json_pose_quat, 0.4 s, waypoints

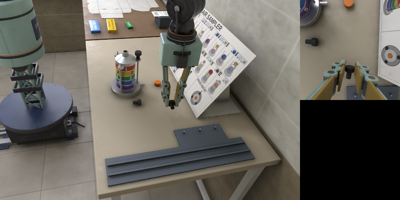R 693 -762 71, 0 -4 -100, 99 -15 1, 24. Base. Camera 430 -1359 632, 22 72 -66, 97 -23 7
{"arm": {"position": [0.693, -0.762, 0.071], "rotation": [0.017, 0.759, 0.651, -0.015], "gripper": 0.024}, "base": [0.000, 0.000, 0.000]}

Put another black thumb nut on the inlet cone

{"arm": {"position": [0.657, -0.735, 0.121], "rotation": [-0.076, 0.596, 0.798, 0.054], "gripper": 0.014}}
